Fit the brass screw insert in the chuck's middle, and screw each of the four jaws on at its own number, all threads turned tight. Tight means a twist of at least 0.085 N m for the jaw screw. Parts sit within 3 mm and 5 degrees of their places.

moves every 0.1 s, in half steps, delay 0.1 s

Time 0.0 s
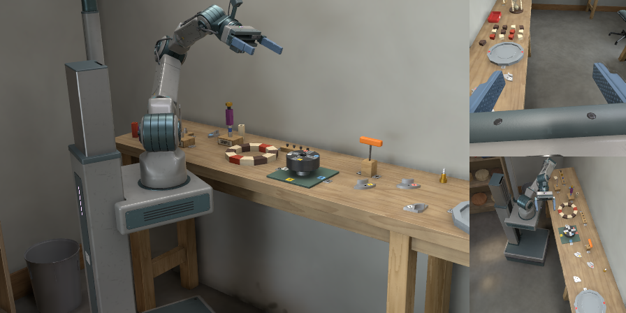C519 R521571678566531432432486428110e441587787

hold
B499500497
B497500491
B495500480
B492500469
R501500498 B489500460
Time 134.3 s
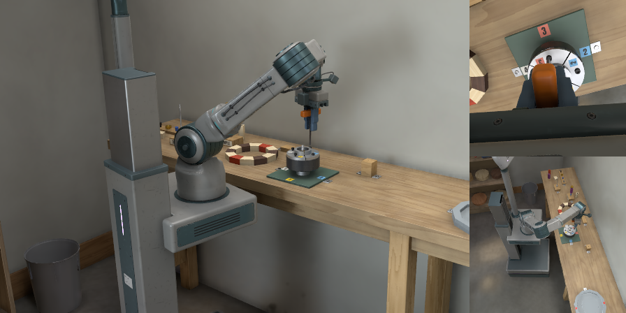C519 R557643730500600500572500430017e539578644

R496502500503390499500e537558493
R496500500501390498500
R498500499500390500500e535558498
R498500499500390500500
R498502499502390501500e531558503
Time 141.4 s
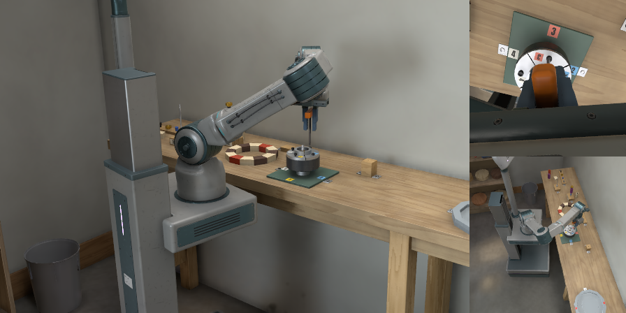C519 R556643730500600500599500485017e546587643

R499500497500390500500
R498500499502390501500e529556502
R496502499502390501500
R499502497500390500500e515534501
R499502497500390500500e506516500
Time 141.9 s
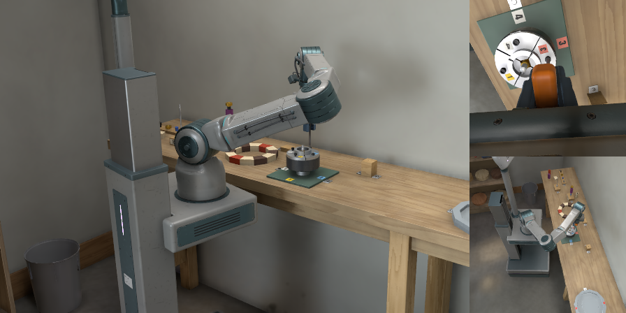C519 R555644730500600500565500576017e552600643

R499500497502390501500e499500497
R501500498502390501500e499500497
R501502496500390500500e499500497
R501502496500390500500e499498497
R501500496502390501500e501502498
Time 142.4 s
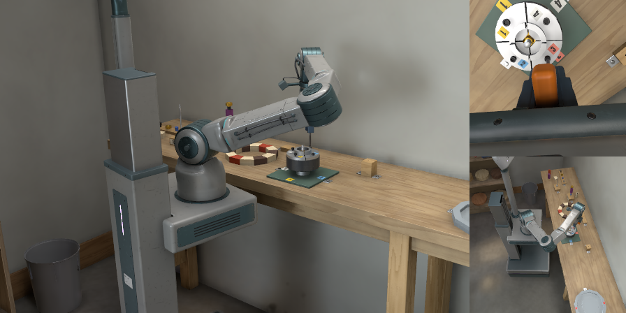C519 R556644729500600500469500595017e552601642

R501500498502396501500e496494494
R502502501500434500500e493484497
R500500500500476500500
R500500500500496500500
hold
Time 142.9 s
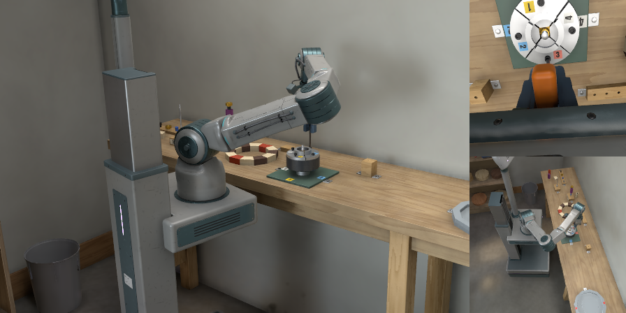C519 R556644728500600500427500569017e551599642

hold
R500500500
R501502498
R500504500
R500506500
R500506500500498500500
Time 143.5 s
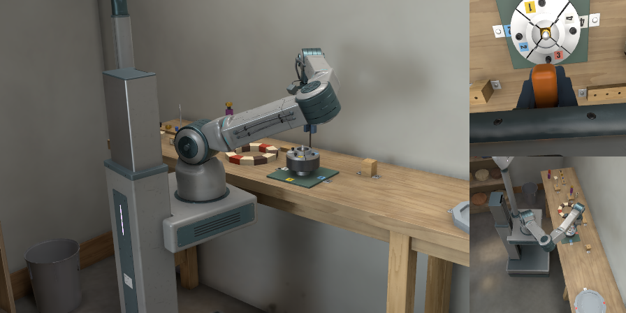C519 R556645728500600500427500569017e551600642

R500506500500506500500
R499504502500546500500
R499502502498586499500
R499502502498606499500e475452497
R499502502498610499500
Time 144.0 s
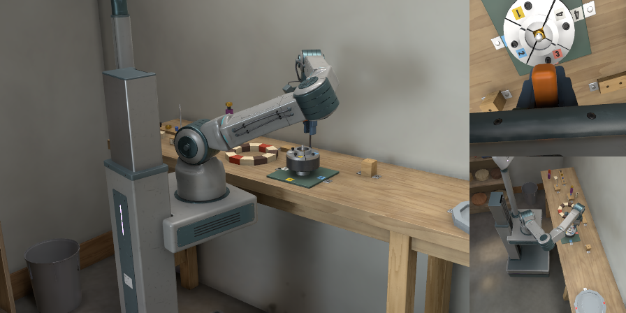C519 R556646729500600500461500592017e548593641

R499502502500610500500
R499502502498610499500
R499502502498612499500e467444509
R499502502498612499500
R502502501498610499500
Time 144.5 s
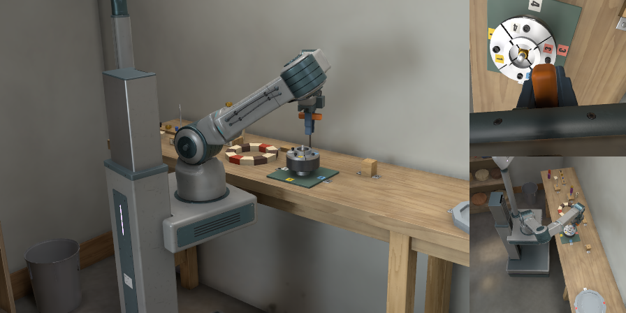C519 R556646729500600500559500581017e539578643

R502502501497610501500
R502502501497610501500
R502502501498610499500
R502502501498610499500
R503500499498610499500
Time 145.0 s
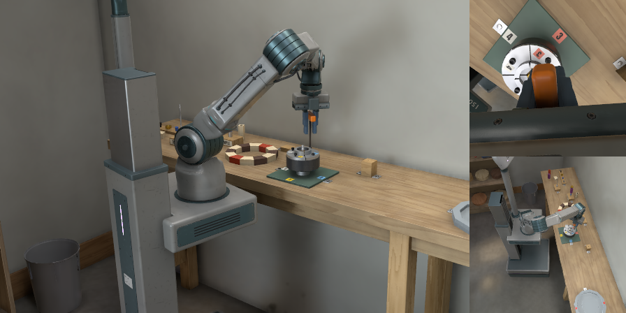C519 R556646730500600501598500482017e527563650

R503500499496610500500
R501500498496610500500
R501500498497610501500e456464539
R501500498498610499500e462472533
R501500498498610499500e476482523
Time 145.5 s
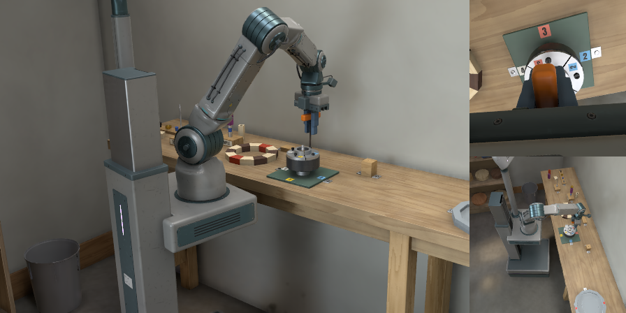C519 R557646730500600501545501411017e515552660

R499500497497610501500e489490513
R499500497497610501500e499498504
R499500497497610501500e503502499
R499500497497610501500e503504497
R499500497499610502500e503502497
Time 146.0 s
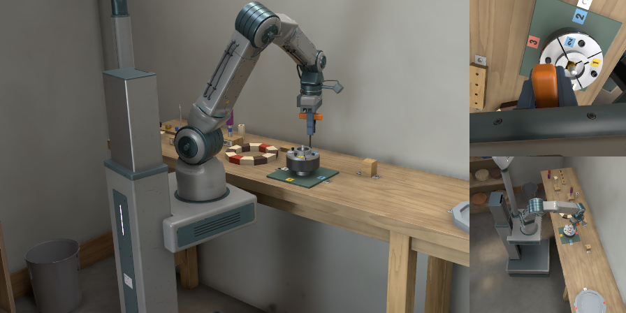C519 R557646729500600500439500421017e514551662

R498500499498610499500e497498501
R498500499498604499500e490494509
R500500500499566502500
R500500500
R500500500500504500500
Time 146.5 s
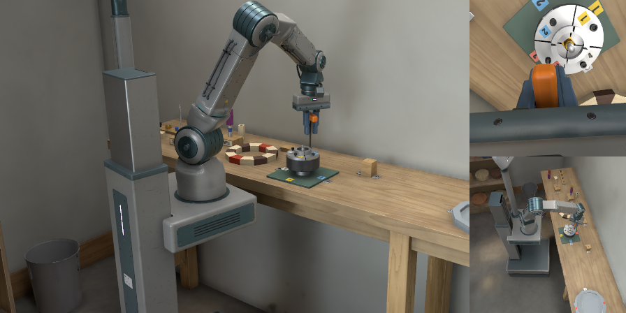C519 R557646729499600500402499479017e513550663

hold
hold
R500490500e500500494
R500482500500492500500e507506481
R502486501502454501500e530522464
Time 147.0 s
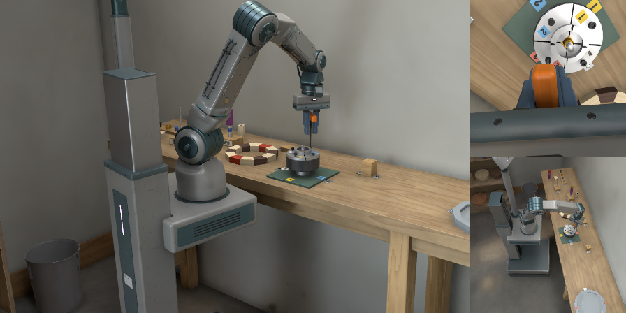C519 R556645729500600500402500478017e513550661

R504496501502414501500e547536456
R504500501503394499500
R501500503503390499500e553546460
R499500502501390498500
R501500503500390500500e552554468
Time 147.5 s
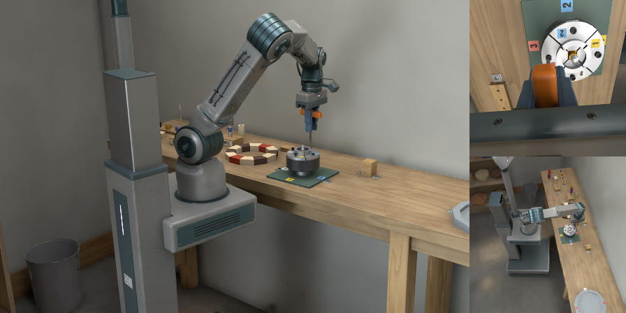C519 R557644729500600500459500409017e526561650

R499500504500390500500
R499500504502390501500
R499500502502390501500
R497500501502390501500
R497502503502390501500
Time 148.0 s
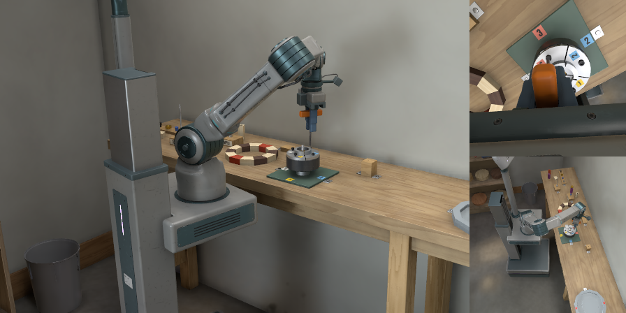C519 R557643730500600500557500418017e538576644

R497502503502390501500
R497500501502390501500
R498500499503390499500e534554494
R498500499501390498500
R498500499500390500500e532556501
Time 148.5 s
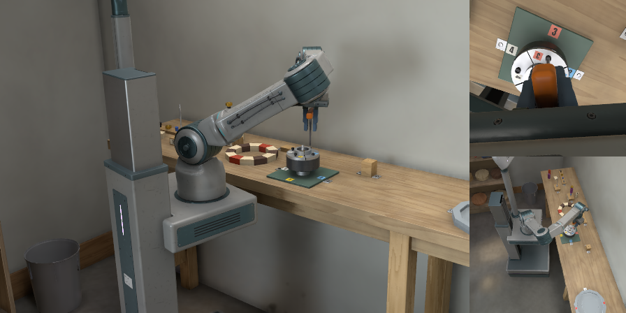C519 R556643730500600501600500495017e547589642

R496500499500390500500
R499502497502390501500e526556504
R499502497502390501500
R499502497500390500500e508518501
R499502497500390500500e500500500
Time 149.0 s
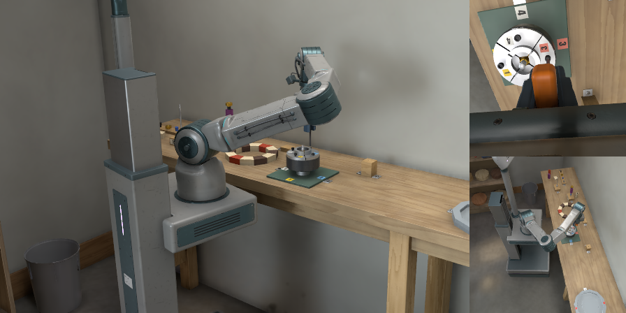C519 R556644729500600501556500583017e552601642

R499500497500390500500e495490496
R501502498502390501500
R501500498502390501500e501504498
R501502498502390501500e499500497
R501500496500396500500e495490496
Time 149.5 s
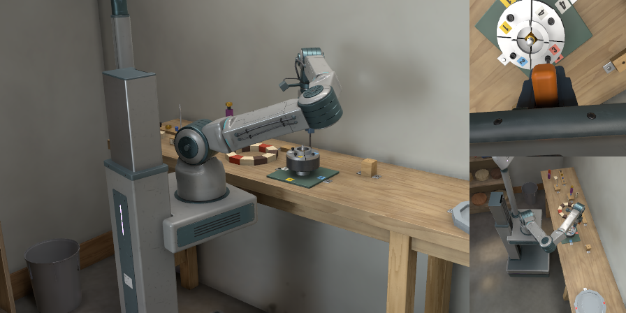C519 R556644729500600500459500591017e552602642

R503500499500434500500
R500500500500476500500
hold
hold
R500500500
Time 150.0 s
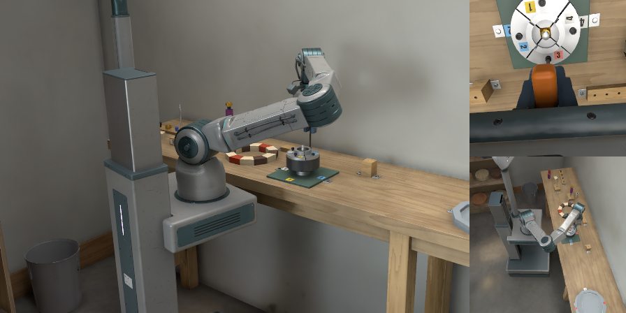C519 R556644728500600500427500569017e552601642

R500502500
R500504500
R500506500
R500508500
R500506500500506500500
R499504502500544500500
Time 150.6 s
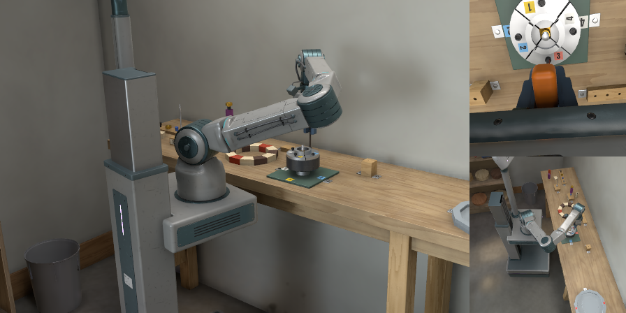C519 R556646728500600500428500570017e552602642

R497502501498586499500
R497502501498608499500
R499502502498612499500e473448498
R499502502498610499500
R499502502498610499500
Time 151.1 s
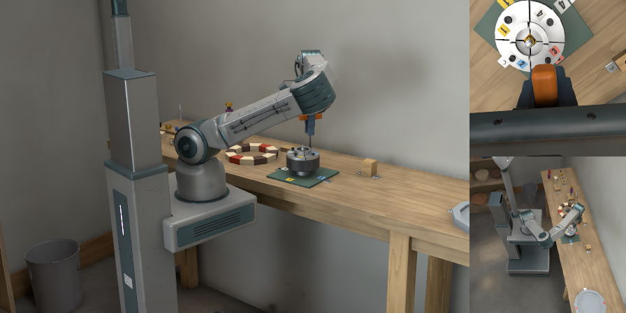C519 R555646729500600500502500600017e546589641

R501502503498610499500
R501502503498610499500
R502502501498610499500e465448513
R502502501498610499500
R502502501497612501500
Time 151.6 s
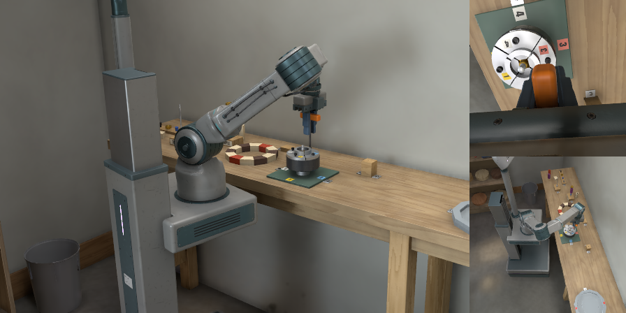C519 R556646730500600500591500542017e536574645

R502500501497612501500
R502500501498610499500
R503500499498610499500
R501500498498610499500
R501500498497610501500
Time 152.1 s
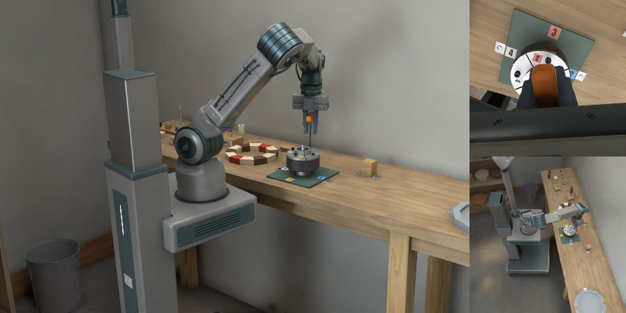C519 R556646730500600501588500452017e524559653

R501500498496610500500
R501500498496610500500
R501500498498610499500e470476529
R501500498498610499500e490492509
R499500497497610501500e496496505
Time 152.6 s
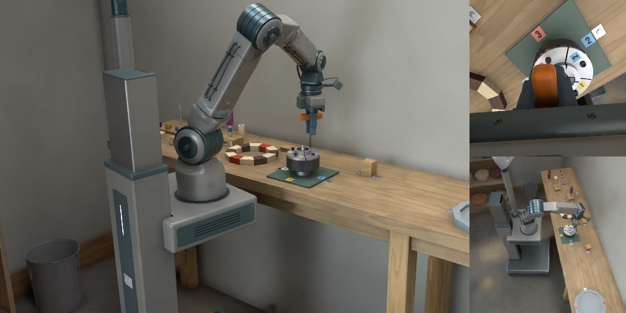C519 R557646729501600500505500400017e514551662

R499500497497610501500e497496503
R499500497497610501500e498498499
R499500497497610501500e501502496
R498500499498610499500e501502496
R498500499498602499500e499500497
